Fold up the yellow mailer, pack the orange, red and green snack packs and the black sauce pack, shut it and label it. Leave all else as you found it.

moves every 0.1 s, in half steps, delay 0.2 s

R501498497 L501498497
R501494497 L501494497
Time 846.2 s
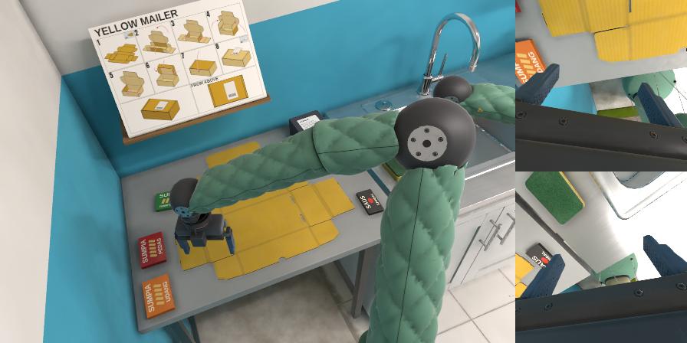C546 R605703448500600500600500493110e714664386 L442706381500600500600500493110e552596350

R501488497e496498506 L501488497e500498513
R501480497e496488506 L499478498e500488513
R501470497e496480506 L499470498e498478513
R499462498e494474508 L501462497e500472513
R499454498e494466506 L501454497e502466512
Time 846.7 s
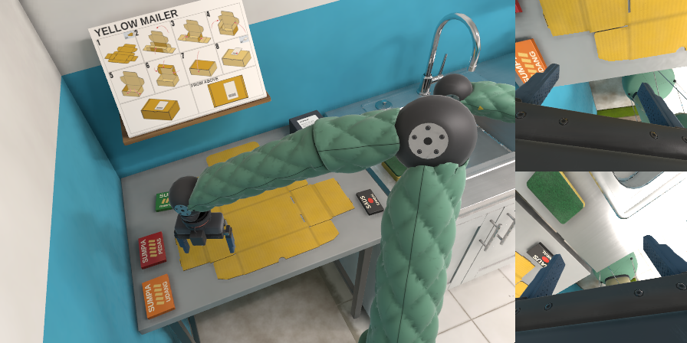C546 R605702448500600500600500493110e714662386 L443705381500600500600500493110e552594350

R501446497e494462506 L501446497e504464511
R501444497e494460506 L501444497e504464511
R501448497e494462506 L501448497e504464513
R501452497e494464506 L501452497e501464515
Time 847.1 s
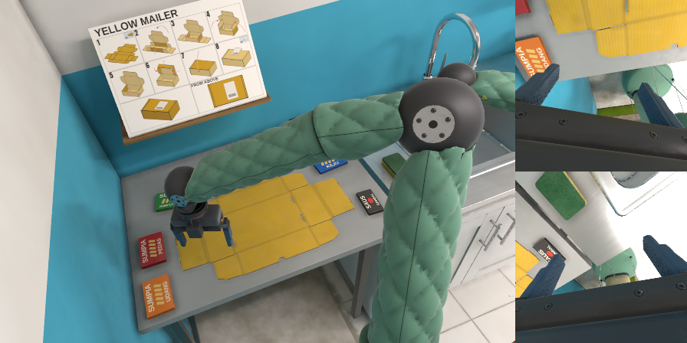C546 R605693448500600500600500493110e714654386 L442696381500600500600500493110e552586350

R501454497e496464506 L499454498e501462515
R499454496e496464506 L499454498e500462513
R499456496e494464506 L501456497e498464513
R501452497e494464506 L501454497e500464513
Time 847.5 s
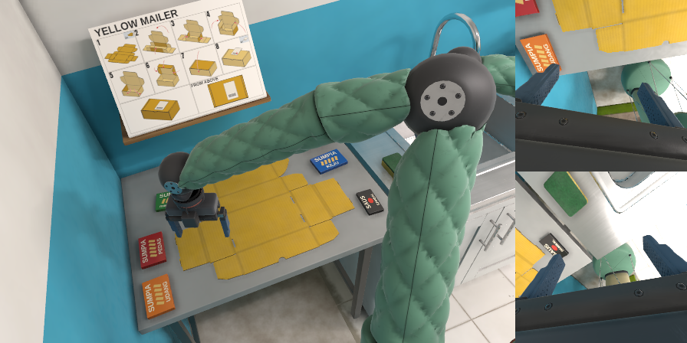C546 R605683448500600500600500493110e714644386 L442686381500600500600500493110e552577350

R501454497e496466506 L501454497e501464515
R501452497e494464506 L501452497e501464515
R501454497e494464506 L501454497e501464515
R501456497e496464506 L499456498e498464513
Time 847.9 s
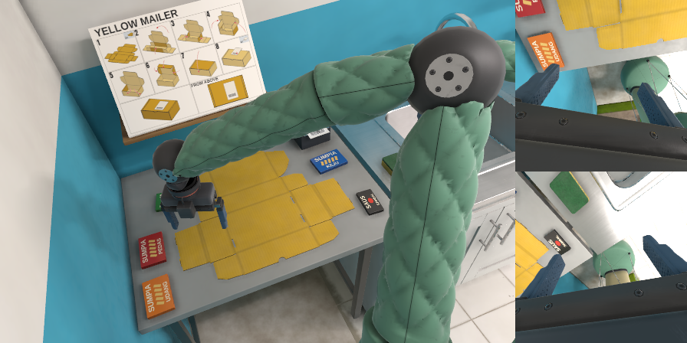C546 R605674448500600500600500493110e714636386 L442677381500600500600500493110e552568349

R501456497e494466506 L501456497e500466513
R499452498e494466506 L501452497e503464514
R501454497e494466508 L501454496e501464515
R501456496e494464508 L501454496e499464515
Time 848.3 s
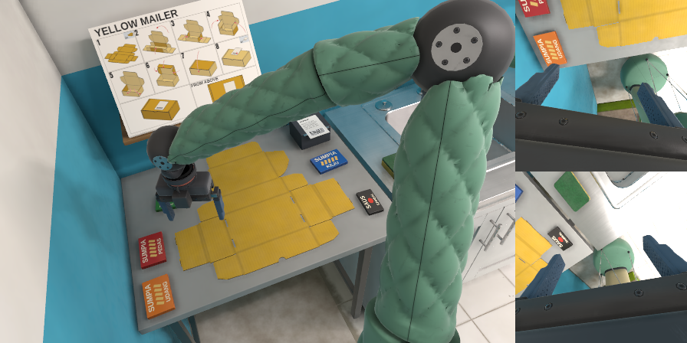C546 R605665448500600500600500493110e714627386 L442668381500600500600500493110e552559349

R501454497e494462506 L501452497e501464515
R501452497e494464506 L499452498e501464515
R501452497e494466506 L499454498e499464515
R501454497e494464508 L501456497e499464515
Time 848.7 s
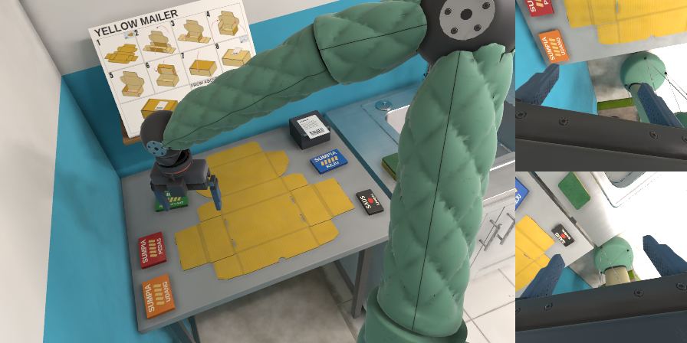C546 R605656448500600500600500493110e714618386 L443659381500600500600500493110e552550349

R499454496e494464506 L501454497e501464515
R501454496e494464506 L501454497e500464513
R501454497e494466506 L501452497e500466513
R501456497e494466508 L501456496e501466515
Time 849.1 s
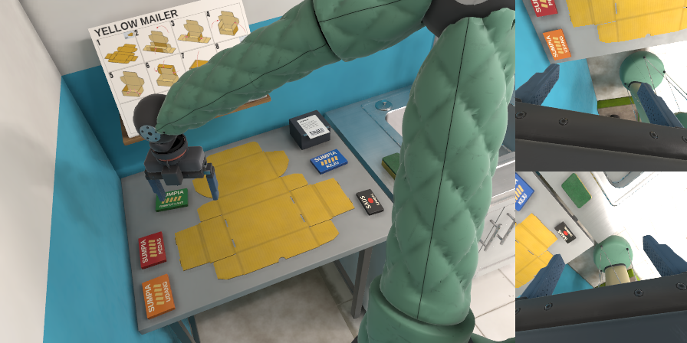C546 R605647448500600500600500493110e714609386 L442650381500600500600500493110e552541350

R501456497e494466508 L501456497e499466515
R501458497e494466508 L501458497e497464516
R501466497e496468508 L501466497e496464518
R501474496e494480508 L501476496e496476518
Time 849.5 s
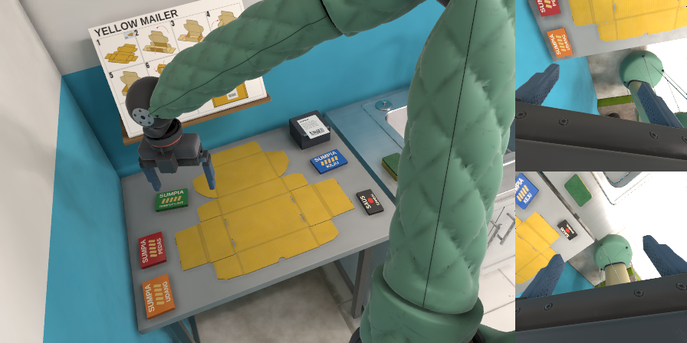C546 R605638448500600500600500493110e714600386 L443641381500600500600500493110e552532349

R501484497e494494508 L499486498e499492515
L499492498e501506515
hold
hold
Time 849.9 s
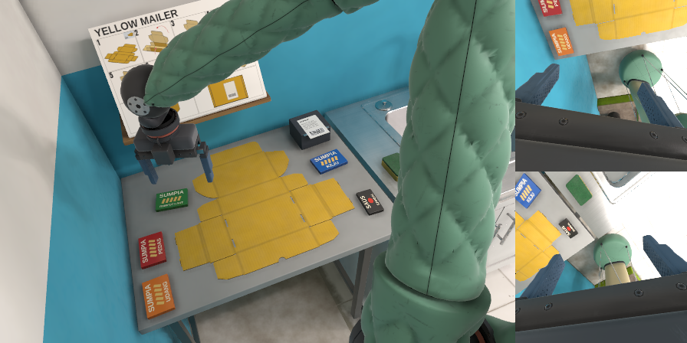C546 R605633447500600500600500493110e715594386 L443637381500600500600500493110e551526350

R501496496
hold
B501498502
B504493510
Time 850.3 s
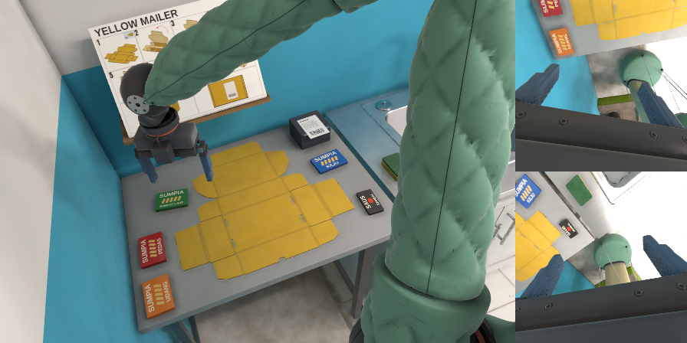C546 R605633448500600500600500493110e715594386 L442636381500600500600500493110e552526350

B509486521
B515478533
B521470544
B525463553
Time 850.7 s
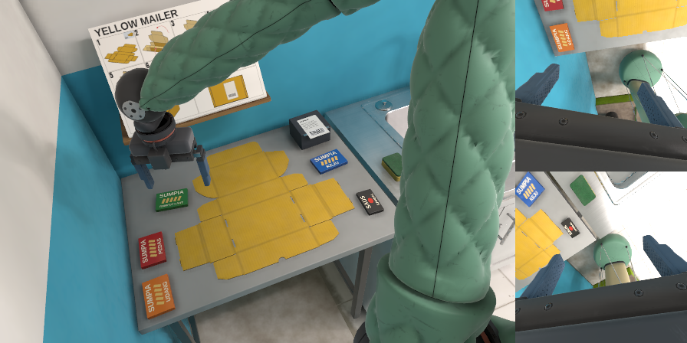C546 R602633449500600500600500496110e714594391 L441636377500600500600500496110e552526350

B530457562
B533454569
B534452572
B536450575
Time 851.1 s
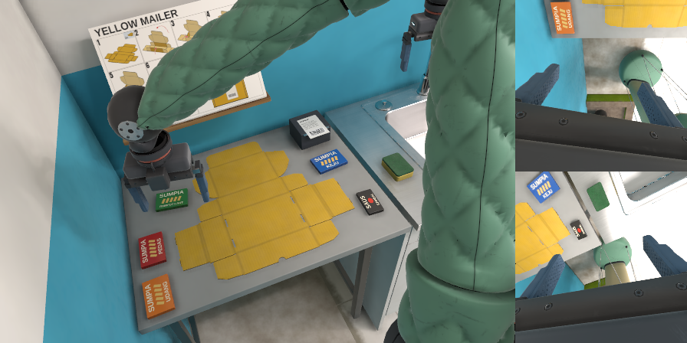C546 R589633460500600500599500513110e709594417 L442636363500600500599500513110e555526353

B536450575
B534452572
B533454569
B529460559
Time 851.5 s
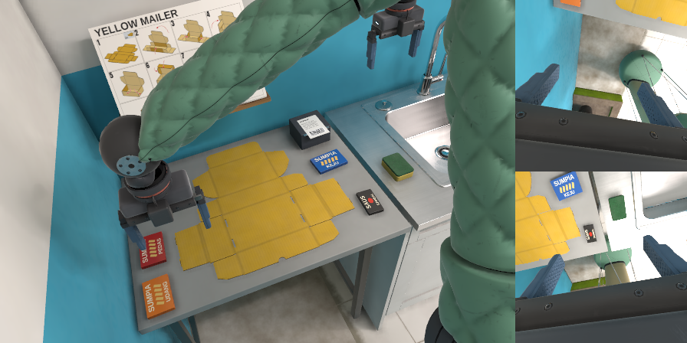C546 R568633469500600500594500533110e695594452 L445636343500600500594500533110e557526357

B525464553
B519471542
B515478532
B509486520
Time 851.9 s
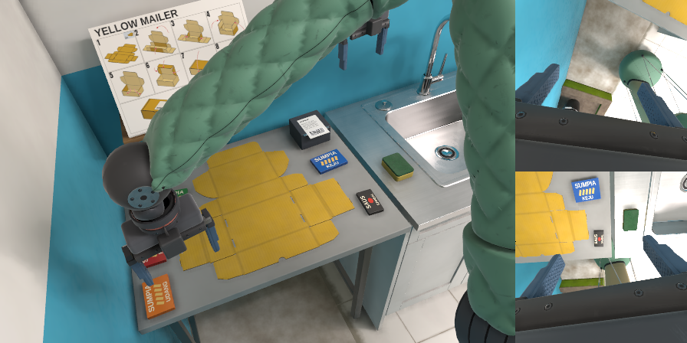C546 R553633474500600500588500547110e677594478 L450636330500600500588500547110e558526361

hold
hold
hold
hold
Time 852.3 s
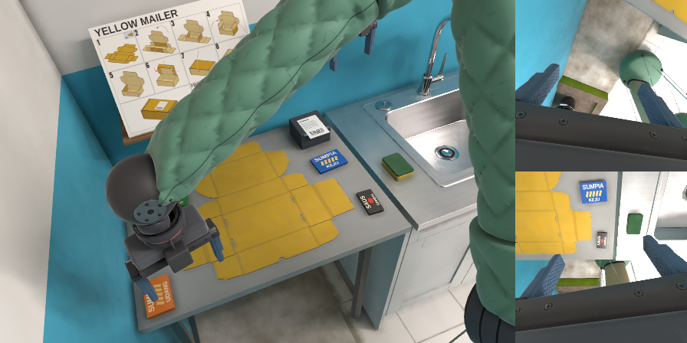C546 R546633474500600500585500552110e670594487 L453636324500600500585500552110e559525362

hold
hold
hold
hold
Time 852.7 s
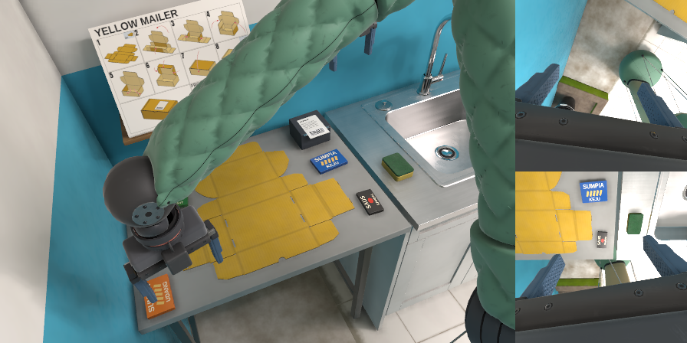C546 R545633473500600500585500552110e670594487 L452636324500600500585500552110e559526363

hold
R503496497 L525506519500506500500
L546514544500512500500e539510529
L565520563500516500500e558498510
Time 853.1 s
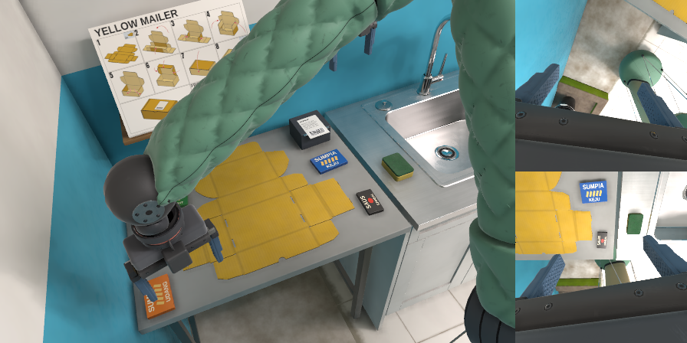C546 R546633474500600500585500552110e670594487 L453636324500600500585500552110e559526363

L572520571500518500500e559476468
L577522573500520500500e557466443
L574522570503520501500e549470444
L558518554502514499500e529480461
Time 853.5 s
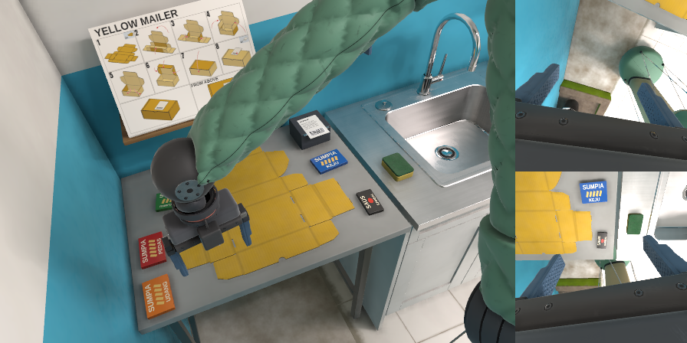C546 R545633474500600500585500552110e670594487 L463641336500600499590500543110e570524361

L540512537502510499500e514492485
L519506519e501500502
Le492504509
hold
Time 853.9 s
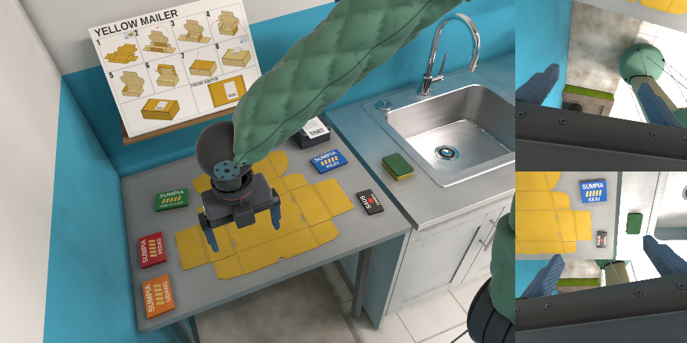C546 R546633474500600500585500552110e670594487 L476645348500600500595500533110e580518351

hold
hold
hold
hold
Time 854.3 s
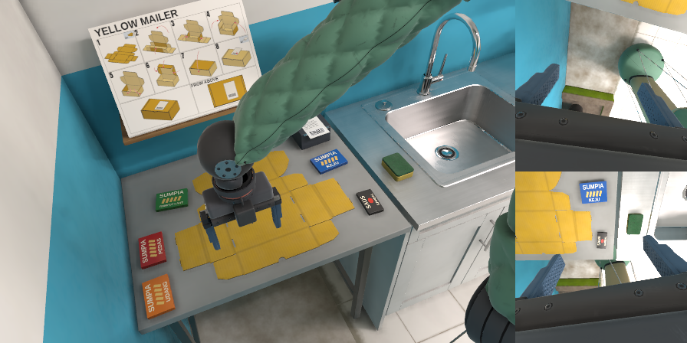C546 R546633474500600500585500552110e670594487 L476645349500600500595500533110e581518351

L501494496
hold
L501496496
hold
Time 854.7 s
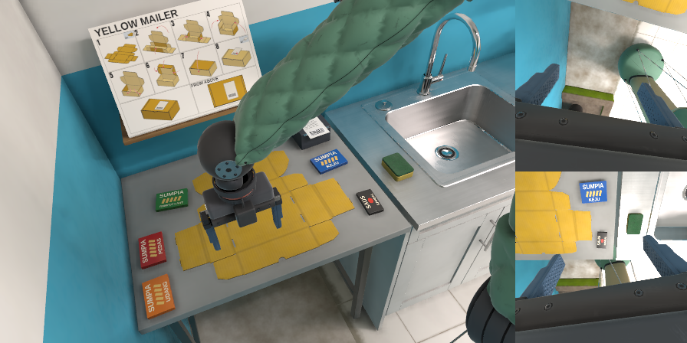C546 R546633474500600500585500552110e670594487 L476645349500600500595500533110e581518350

hold
L501498496
L494500489499502503500
L484502476496504506500e480510523
L470502460495506510500e477514531
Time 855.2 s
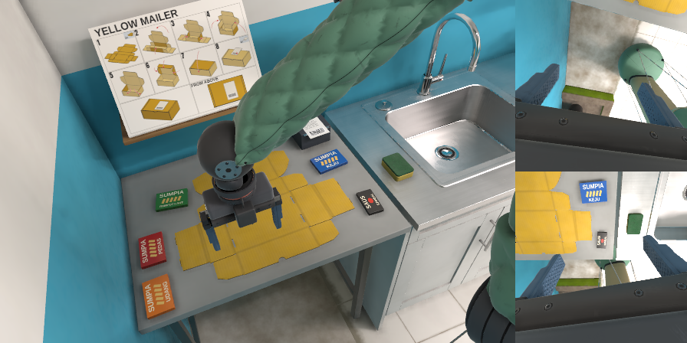C546 R546633474500600500585500552110e670594487 L476645348500600500595500533110e581518350

L458502443492508513500e471518539
L447502425487512517500e467522545
L441500406482514521500e463526553
L437494388476516523500e460530558
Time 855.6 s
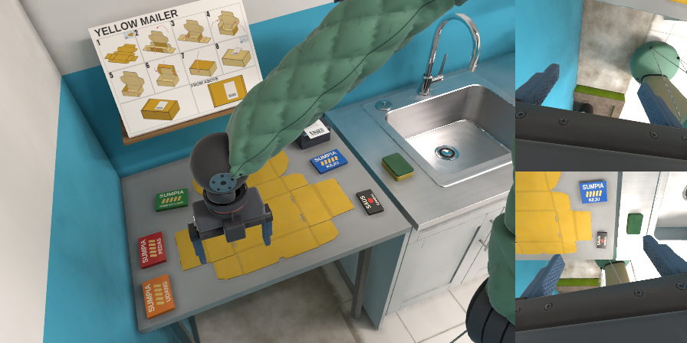C546 R546633474500600500585500552110e670594487 L469646339492600495596509527110e578519353

L435484370468520525500e456534565
L439472356462522525500e456540570
L446458345455522523500e455546574
L452442332446524522500e453554579
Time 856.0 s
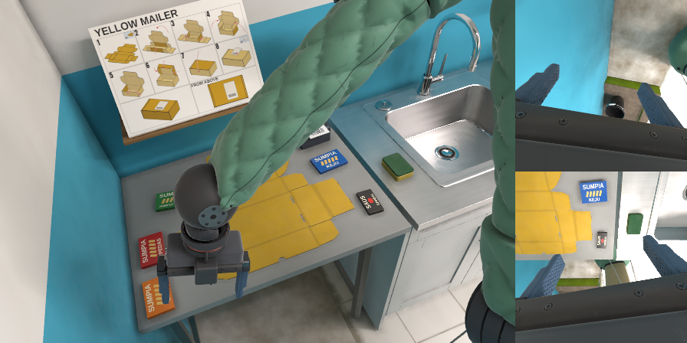C546 R546633474500600500585500552110e670594487 L456644316475595480596527512110e571523360

L465424332439524518500e455558580
L480406334434522516500e456562582
L496392343430520511500e458566584
L511380357426518506500e460568583
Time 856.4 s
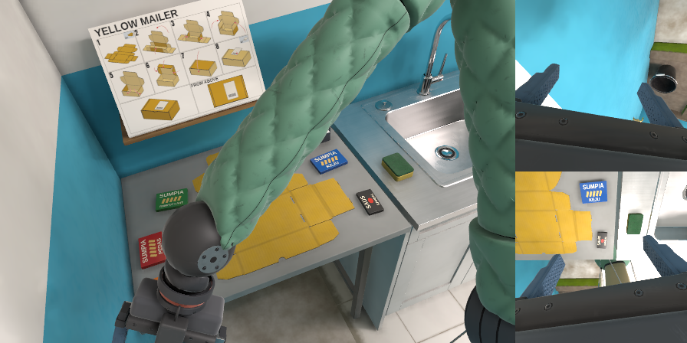C546 R545633474500600500585500552110e670594487 L447632283458578454591539483110e563530370

L525374378426514499500e467570578
L535372396427512495500e472568575
L541374415428508493500
L547380432434504491500
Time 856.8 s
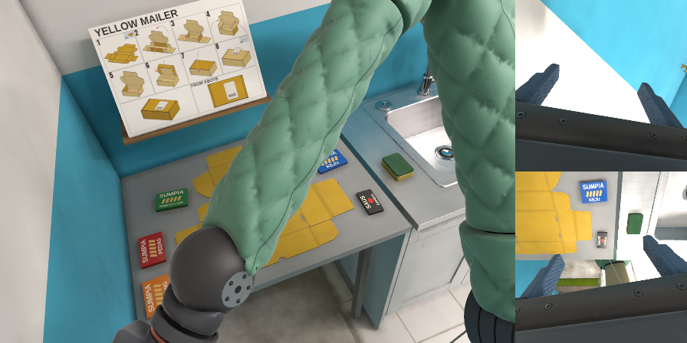C546 R545633474500600500585500552110e670594487 L449611258449551431586528457110e557538380

L550386447437502489500
L550398460444500489500e484556554
L547412471451498491500e485552549
L543424477460496492500e486548545
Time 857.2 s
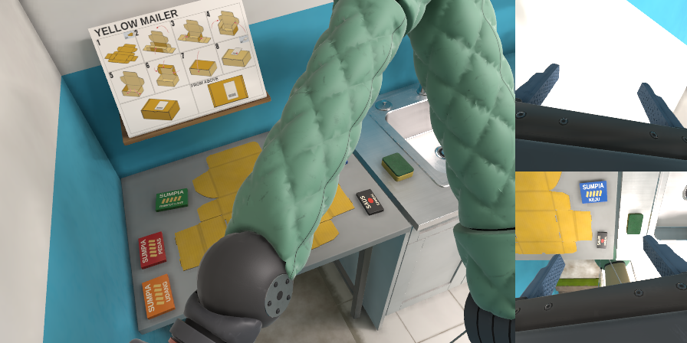C546 R546633474500600500585500552110e670594487 L458585243448516416584496447110e554545388

L535442484468494492500e484546541
R501498497 L524458490477496495500
L515474495484498497500
L509488495
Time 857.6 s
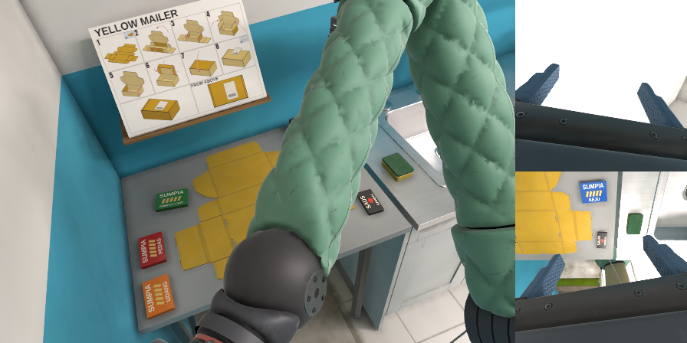C546 R546633474500600500585500552110e670594487 L466572239450497413585477452110e553549392

L503496497498498501500
hold
hold
hold
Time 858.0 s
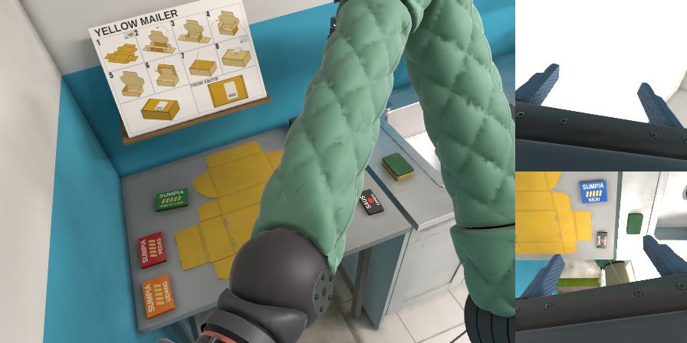C546 R546633474500600500585500552110e670594487 L467569239451493413585474454110e553550393

hold
L505498496
hold
hold
hold
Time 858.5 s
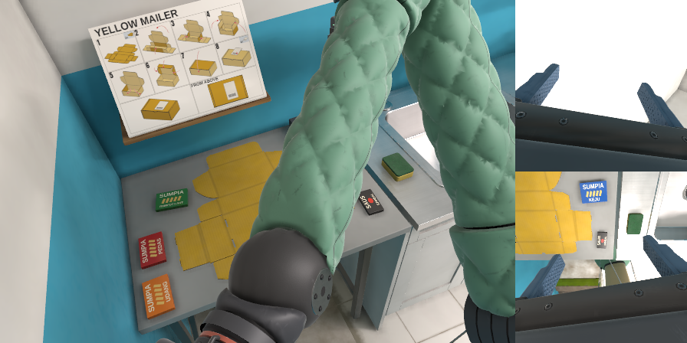C546 R546633474500600500585500552110e670594487 L467569239451493413585474454110e552551394

hold
L499494503494502496500
L491488509486504490500
L482480521475508481500
L471474533463512472500
L460470549453516465500
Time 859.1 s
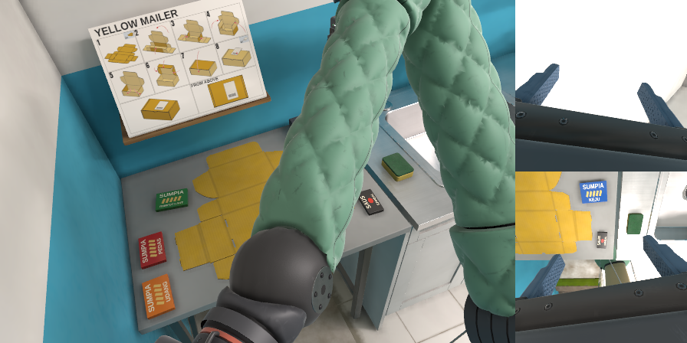C546 R546633474500600500585500552110e670594487 L467569240450491414584469455110e553551394

L449470563444518460500
L439474582434522455500
L433486596429526452500
L429500610424530450500e501552542
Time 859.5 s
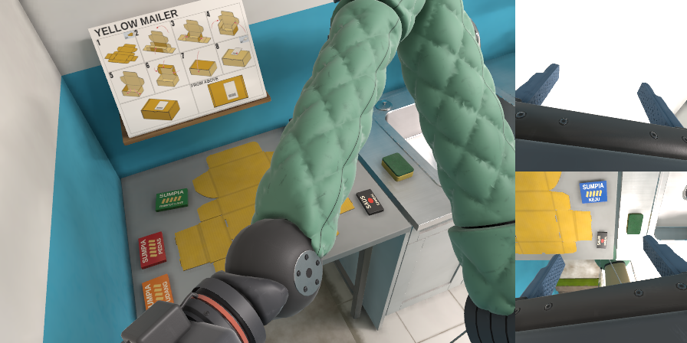C546 R546633474500600500585500552110e670594487 L458563250438479425568437462110e552556398

L429516621424534450500
L434532625424536450500
L443548627427538451500e504554537
L454560621432538455500e505550534
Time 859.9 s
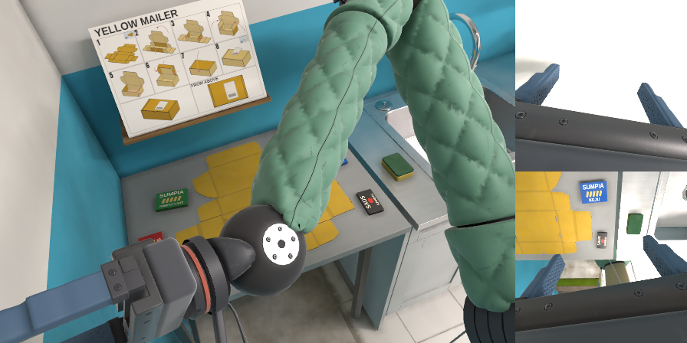C546 R545633474500600500585500552110e670594487 L444563272417472452535407493110e551564405

L467566610440538461500e506544530
L477570596448536465500e504542526
L488564578456532470500
L496554558467526477500
